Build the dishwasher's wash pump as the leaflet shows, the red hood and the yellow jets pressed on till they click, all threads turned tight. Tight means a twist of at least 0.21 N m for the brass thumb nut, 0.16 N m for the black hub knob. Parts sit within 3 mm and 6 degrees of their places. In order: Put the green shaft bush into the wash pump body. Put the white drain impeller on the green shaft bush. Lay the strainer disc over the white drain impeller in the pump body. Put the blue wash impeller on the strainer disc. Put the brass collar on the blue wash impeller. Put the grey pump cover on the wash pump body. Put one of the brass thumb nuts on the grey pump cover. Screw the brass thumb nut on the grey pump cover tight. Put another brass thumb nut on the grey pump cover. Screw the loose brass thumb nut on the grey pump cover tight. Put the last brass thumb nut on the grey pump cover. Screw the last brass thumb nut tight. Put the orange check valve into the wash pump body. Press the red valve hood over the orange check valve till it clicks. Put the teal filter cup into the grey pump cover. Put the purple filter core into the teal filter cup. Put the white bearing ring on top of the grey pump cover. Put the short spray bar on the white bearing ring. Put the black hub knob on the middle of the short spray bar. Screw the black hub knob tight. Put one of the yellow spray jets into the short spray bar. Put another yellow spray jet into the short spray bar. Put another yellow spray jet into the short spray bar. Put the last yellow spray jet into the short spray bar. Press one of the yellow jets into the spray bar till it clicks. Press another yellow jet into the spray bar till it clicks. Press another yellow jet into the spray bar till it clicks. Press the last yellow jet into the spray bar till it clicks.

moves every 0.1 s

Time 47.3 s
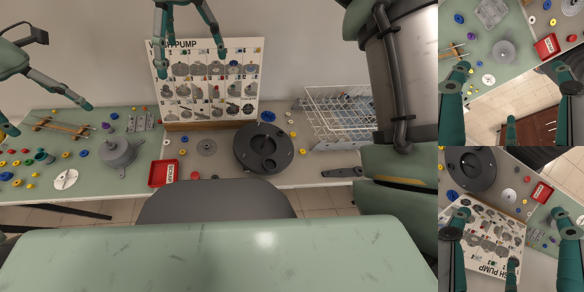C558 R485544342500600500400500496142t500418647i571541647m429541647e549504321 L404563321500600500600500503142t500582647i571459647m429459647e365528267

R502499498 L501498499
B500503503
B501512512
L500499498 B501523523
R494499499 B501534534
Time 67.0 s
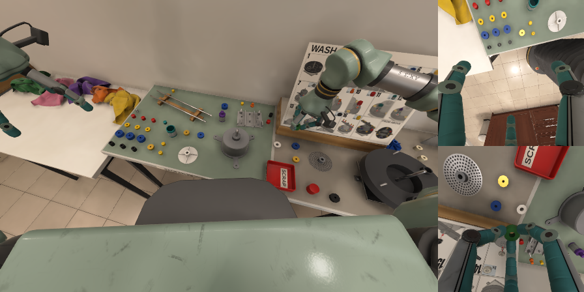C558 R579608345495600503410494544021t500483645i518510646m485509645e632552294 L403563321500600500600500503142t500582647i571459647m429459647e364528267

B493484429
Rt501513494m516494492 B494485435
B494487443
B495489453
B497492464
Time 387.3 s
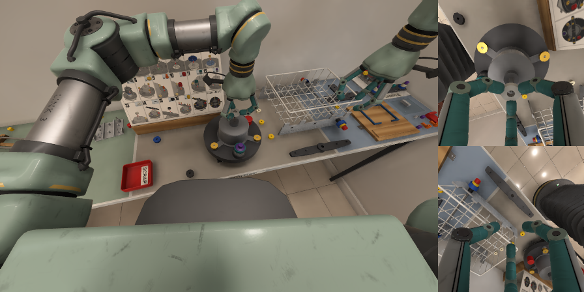C558 R607578344499600500412499453045t500469646i527515647m474515646e637536283 L517593343500600500466500594026t500522631i518490631m482491631e448538329

L499506499
L499504499
L499503499
hold
hold
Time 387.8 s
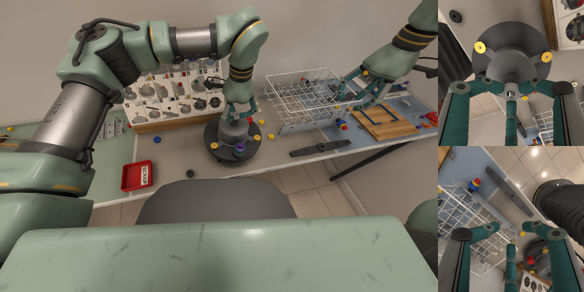C558 R607578344499600500412499453045t500469646i527515647m474515646e637536283 L518595343501600500466501594026t500522631i518490631m482491631e448540329

L499499498
hold
hold
L499506499
L499513499
L499516499
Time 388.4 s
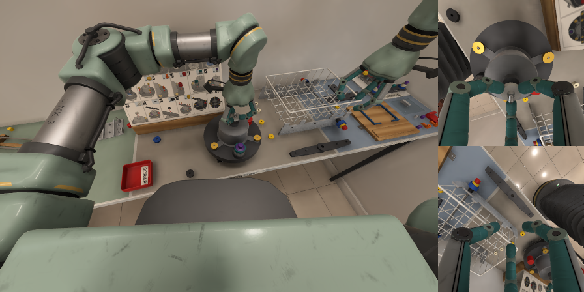C558 R607578344499600500412499453045t500469646i527515647m474515646e637536283 L518599344501600500466501594026t500522631i518490631m482491631e448541330

L499514498
L499509498
hold
hold
Rt500495500i504503500m495503500 L499499499t500497499i494504497m505502497
R499497499t500492500i507504500m493504500 Lt500499500i498501499m502501499
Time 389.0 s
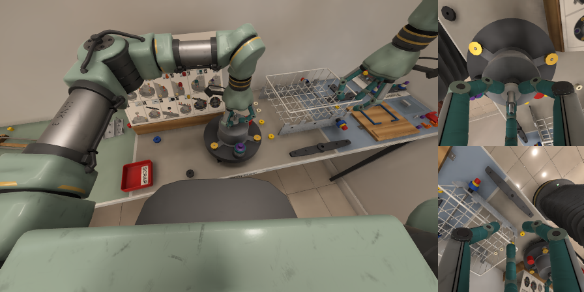C558 R607578344499600500412499453046t500469646i527515647m474515646e637536283 L518602343501600500466500594026t500522631i519490631m482491631e448544330

L499497499t500501500i501500500m499500500
L499494499t500502500i502499500m498499500
L498484498t500503500i503498500m497498500
L494473498t500504500i503498500m496497500
L484462497t500506501i505496501m494496501e487478497
